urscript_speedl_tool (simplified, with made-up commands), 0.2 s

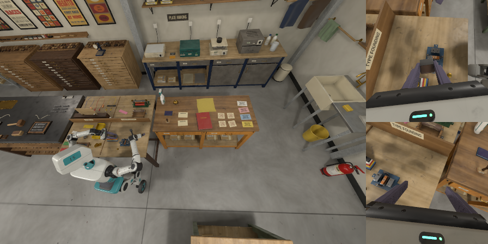R -632 1419 645, -13 86 50, 97 0 24, 128. L -945 1441 648, 49 86 12, 24 0 -97, 44. Base. Camera 1601, -5 86 50, 100 6 0

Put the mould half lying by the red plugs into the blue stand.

right: speedl(in_tool([0.000, 0.000, 0.000, 0.00, 0.00, 0.00]), a=5)
right: rq_move(0)
left: speedl(in_tool([-0.008, 0.077, 0.140, -0.34, 0.00, 0.59]), a=5)
left: rq_move(191)
set_base([0.000, 0.000, 0.00])
